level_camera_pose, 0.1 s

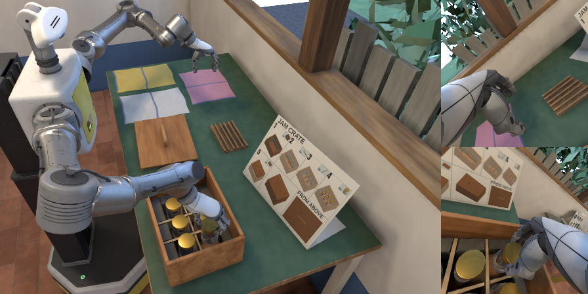R -14 900 603, 0 100 0, 97 0 -22, 49, tips 13 18 134, 26 82 136, 7 85 135, -11 77 131. L -54 752 1324, 0 100 0, -96 0 -28, 69, tips 12 -8 134, 25 -94 136, 6 -94 135, -11 -94 131. Base. Camera 1046, 2 68 73, 100 -2 0
R496725401500600500597500478049t500500500i500500500m500500500r500500500 L486688581500600500404500472069t500500500i500500500m500500500r500500500 B500500500

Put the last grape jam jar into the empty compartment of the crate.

R496729401500600500597500478035t500530493i498482497m500490498r501498500 Lt500501500
